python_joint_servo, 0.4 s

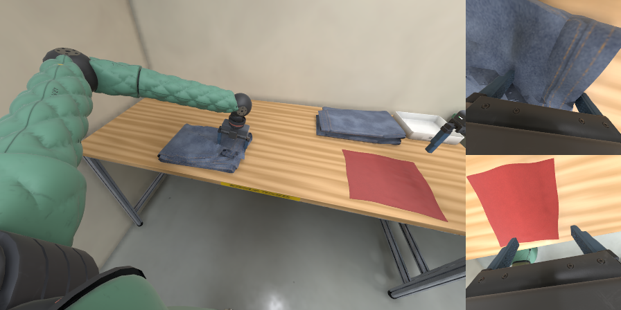R joints 94 67 -87 103 -87 96 -149, 748 -461 983, 0 0 -100, 10 -100 0, 105. L joints 101 47 -114 110 88 -81 68, 726 249 823, -2 17 -99, 10 -98 -17, 110. Torso joints 572. Base. Head 20 42. Camera 140 26 1338, 69 26 -67, 34 -94 0
right.servo_j([1.647, 1.162, -1.523, 1.798, -1.521, 1.679, -2.602])
right.gripper.move(0.105)
left.servo_j([1.766, 0.822, -1.993, 1.923, 1.530, -1.416, 1.182])
left.gripper.move(0.110)
torso.move(0.572)
base.move(0.000, 0.000, 0.000)
head.move(0.351, 0.732)

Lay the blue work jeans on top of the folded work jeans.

left.servo_j([1.769, 0.819, -2.004, 1.919, 1.521, -1.438, 1.181])
left.gripper.move(0.100)
